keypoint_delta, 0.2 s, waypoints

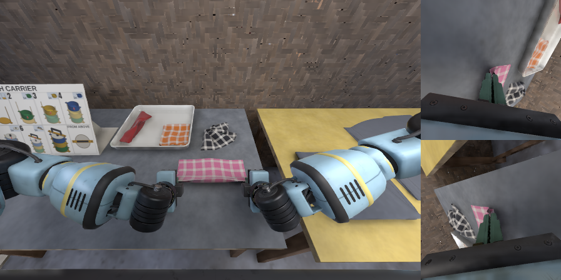R 138 467 246, -1 74 67, 1 67 -74, 2. L -127 466 246, -1 74 67, -2 -67 74, 2. Base. Head 0 46. Camera 1307, 0 72 70, 100 0 0

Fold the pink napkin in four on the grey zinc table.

R500512484500495503500490511 L501512484498495503498490511
